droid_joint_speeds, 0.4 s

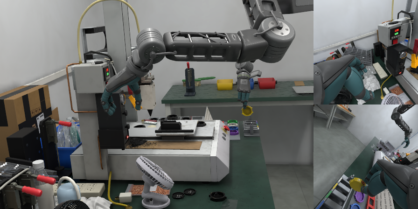R joints 58 55 -123 94 -44 28 52, 264 -224 141, 6 13 -99, -44 89 9, 1, tips 15 35 124, 16 59 126, 7 45 66, -10 41 59. L joints -40 30 63 94 78 -66 -17, 230 690 367, 16 -29 -94, -88 -48 0, 60, tips 15 -9 125, 21 -84 125, 5 -84 125, -13 -85 122. Torso joints 621. Base. Camera -503 1477 629, 60 -77 -24, -80 -60 -7

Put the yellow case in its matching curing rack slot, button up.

[-0.31, -0.12, 0.15, -0.30, 0.13, 0.04, -0.27, 1.00, 0.000, 0.000, 0.000, 0.000, 0.000, 0.000, 0.000, 0.000, 0.000, 0.000, 0.000, 0.000, 0.00, 0.00, 0.00, 0.00, 0.00, 0.00, 0.00, 0.38, 0.000, 0.000, 0.000, 0.000, 0.000, 0.000, 0.000, 0.000, 0.000, 0.000, 0.000, 0.000, 0.000, 0.000, 0.000, 0.000]
